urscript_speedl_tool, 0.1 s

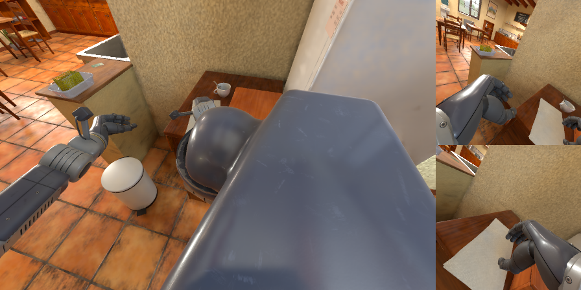R -74 468 568, -4 93 36, -12 -36 92, 47, tips 15 16 124, 21 78 125, 4 79 126, -13 80 122, -27 82 109. L -303 375 415, 50 50 70, 79 7 -61, 22, tips 15 -28 125, 21 -66 125, 4 -65 125, -12 -66 122, -27 -68 109. Camera 578, 0 76 65, 100 0 0

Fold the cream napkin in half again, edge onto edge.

speedl(in_tool([0.026, -0.136, 0.055, -0.39, -0.12, 0.34]), a=5) # right
rq_move(122) # right
set_thumb([0.000, 0.000, 0.000]) # right
set_index([0.000, 0.000, 0.000]) # right
set_middle([0.000, 0.000, 0.000]) # right
set_ring([0.000, 0.000, 0.000]) # right
set_little([0.000, 0.000, 0.000]) # right
speedl(in_tool([0.000, 0.000, 0.000, 0.00, 0.00, 0.00]), a=5) # left
rq_move(196) # left
set_thumb([0.000, 0.000, 0.000]) # left
set_index([0.000, 0.000, 0.000]) # left
set_middle([0.000, 0.000, 0.000]) # left
set_ring([0.000, 0.000, 0.000]) # left
set_little([0.000, 0.000, 0.000]) # left
